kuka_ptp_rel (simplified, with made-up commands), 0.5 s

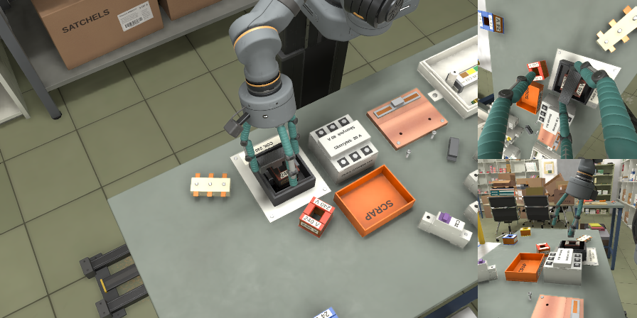R joints 19 53 25 93 4 67 111, 420 -412 1150, 33 -1 -94, -51 -84 -17, 94. Torso joints 887. Camera 876 -695 2072, -48 20 -86, 47 88 -5

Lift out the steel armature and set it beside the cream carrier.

PTP_REL {A1 8.97, A2 -10.39, A3 16.11, A4 -22.71, A5 -3.40, A6 2.83, A7 12.87}
GRIP(91.2)
